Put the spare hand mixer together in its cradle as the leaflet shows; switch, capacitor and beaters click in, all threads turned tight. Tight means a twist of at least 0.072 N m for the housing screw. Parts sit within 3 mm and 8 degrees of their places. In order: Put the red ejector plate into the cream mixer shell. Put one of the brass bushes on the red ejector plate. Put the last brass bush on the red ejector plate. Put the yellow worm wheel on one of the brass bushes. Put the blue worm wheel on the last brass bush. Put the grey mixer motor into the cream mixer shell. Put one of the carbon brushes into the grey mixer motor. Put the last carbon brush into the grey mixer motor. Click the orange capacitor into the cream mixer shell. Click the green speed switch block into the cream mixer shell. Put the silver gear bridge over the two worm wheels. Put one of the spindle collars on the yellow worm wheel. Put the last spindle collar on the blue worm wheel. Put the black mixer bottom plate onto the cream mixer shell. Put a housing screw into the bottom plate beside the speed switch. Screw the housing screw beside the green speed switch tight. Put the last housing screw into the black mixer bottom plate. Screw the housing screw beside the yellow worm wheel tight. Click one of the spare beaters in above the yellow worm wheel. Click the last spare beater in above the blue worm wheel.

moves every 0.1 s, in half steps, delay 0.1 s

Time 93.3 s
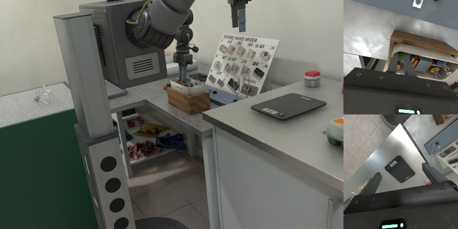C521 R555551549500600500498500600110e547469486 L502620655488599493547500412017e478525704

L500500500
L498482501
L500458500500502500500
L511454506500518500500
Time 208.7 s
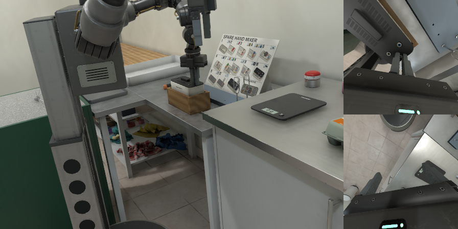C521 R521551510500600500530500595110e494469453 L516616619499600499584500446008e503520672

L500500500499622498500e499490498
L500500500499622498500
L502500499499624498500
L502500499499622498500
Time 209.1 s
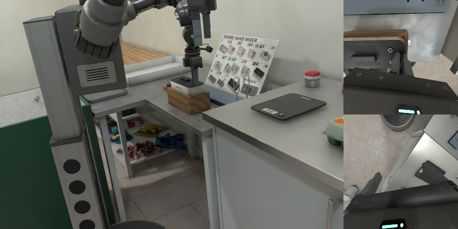C521 R521551510500600500530500595110e494469453 L516616619499600499514500401008e503518671

L502500499499622498500e500488494
L502500499499622498500
L502500499499622498500
L502500499499624498500
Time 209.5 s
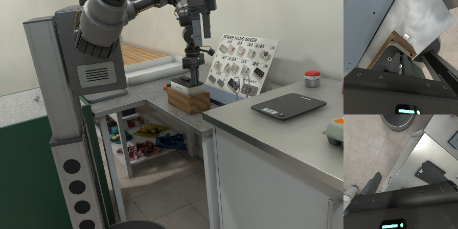C521 R521551510500600500530500595110e494469453 L516616619500600500434499425008e503516670

L501500497499624498500e500488496
L501500497500624500500
L499500498500622500500
L499500498498622501500e500490494
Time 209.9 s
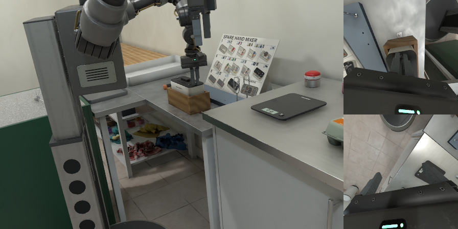C521 R521551510500600500530500595110e494469453 L516616619500600500400500502008e503514669

L499500498497622499500
L499500498497622499500
L499500498499622498500
L499500498500596500500
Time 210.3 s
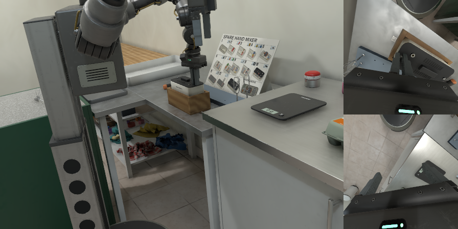C521 R521551510500600500530500595110e494469453 L516616619500600499437500577008e503513668

L499498498500552500500
hold
hold
hold
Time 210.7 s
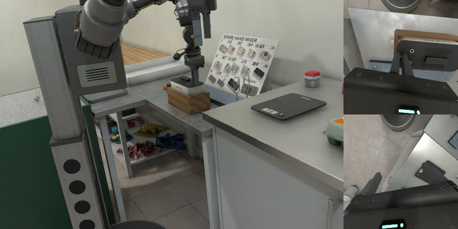C521 R521551510500600500530500595110e494469453 L516616619500600500466500594008e503512668

L499498498500500500510
L499498498500500500508e500494496
Le499494498
hold
L501500502500474500500
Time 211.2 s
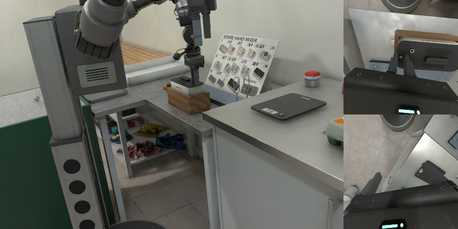C521 R521551510500600500530500595110e494469453 L516616618500600500466500594016e503511667

L501500502500428500500
L499502503500392500500e500506504
L498500501501380502500
L499500498501378502500
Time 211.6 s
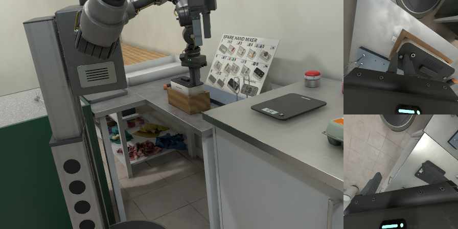C521 R521551510500600500530500595110e494469453 L516616619500600500423500563016e503512668

L499500498500378500500
L500500500500376500500e499508507
L501500502500376500500
L501500502500376500500
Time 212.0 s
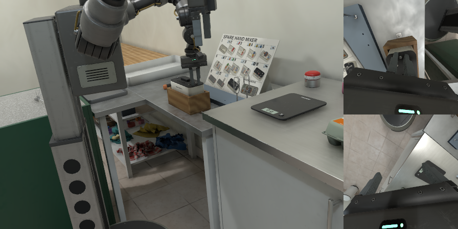C521 R521551510500600500530500595110e494469453 L516616619500600499402499483016e503515669

L500500500500378500500e500508504
L499500498501380502500
L499500498501378502500
L498500501500376500500e500508504
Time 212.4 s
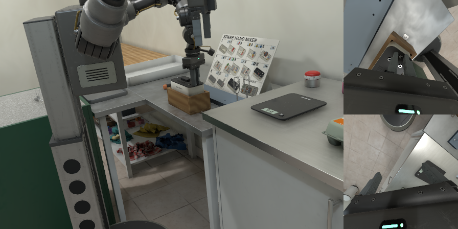C521 R521551510500600500530500595110e494469453 L516616618499600499449499414016e503516670

L500500500500376500500
L500500500500376500500
L500500500501380502500e501506502
L500500500501378502500
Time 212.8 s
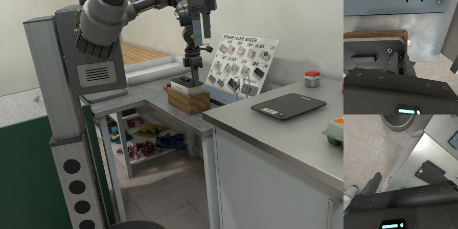C521 R521551510500600500530500595110e494469453 L516616619500600499533499406016e503518671

L500500500501376502500
L500500500500376500500e499508503
L500500500500378500500
L498500501501378502500
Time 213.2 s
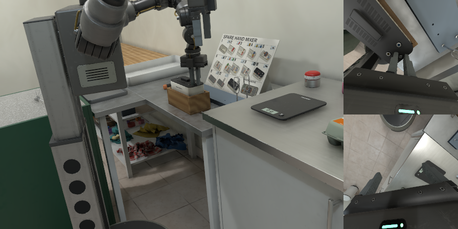C521 R521551510500600500530500595110e494469453 L516616618500600499594500465016e503520672

L498500501501380502500
L500500500501380502500e501506502
L500500500500378500500
L500500500500378500500
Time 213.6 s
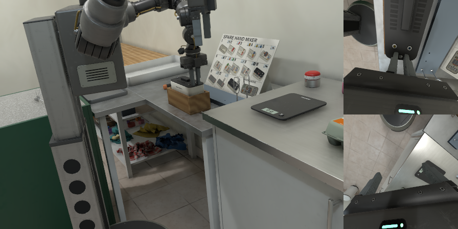C521 R521551510500600500530500595110e494469453 L516616619500600499588501547016e503522673

L500500500501378502500e500504500
L500500500501404502493
L500500500500448500500
hold
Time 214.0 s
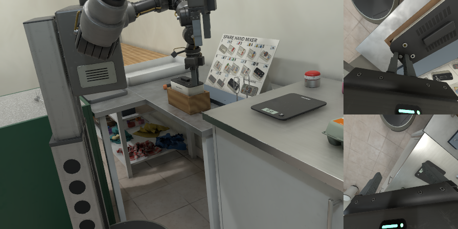C521 R521551510500600500530500595110e494469453 L516616619500600499533501594016e503523673

hold
L500500500500502500497
hold
L500500500500500500497
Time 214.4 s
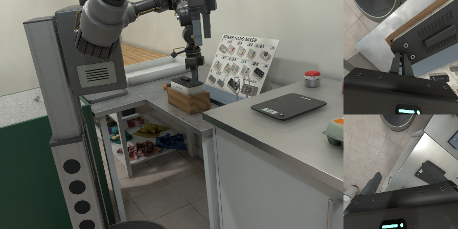C521 R521551510500600500530500595110e494469453 L516616619500600499531501595008e503523673

L500500500500500500497
L500500500500524500497
L500500500500570500500
L500500500500604500500
L500500500500618500500e501490497
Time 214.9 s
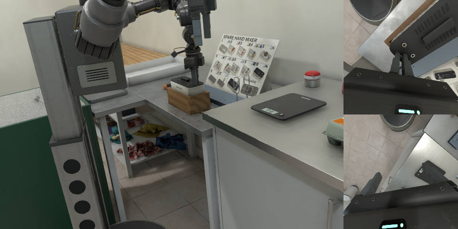C521 R521551510500600500530500595110e494469453 L516616619500600499550501587008e503523673

L500500500499618498500
L500500500499618498500
L500500500500602500500e501490493
L500500500500572500497
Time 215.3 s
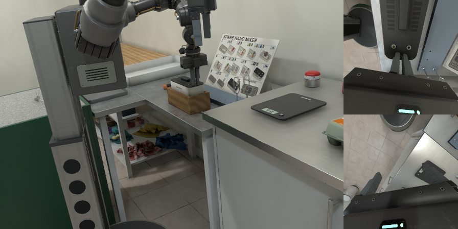C521 R521551510500600500530500595110e494469453 L516616619500600499598500521008e503522673

L500500500500550500500
L500500500500540500500
L500500500500538500500
L500500500498540501500
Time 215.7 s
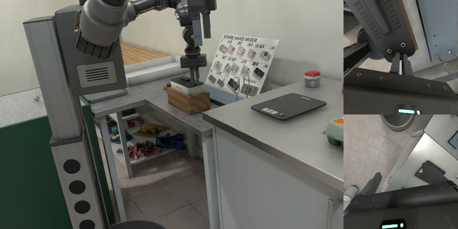C521 R521551510500600500530500595110e494469453 L516616619500600500598500479008e503520672

L500500500498556501500
L500500500500586500500e500492500
L500500500500482500500
hold
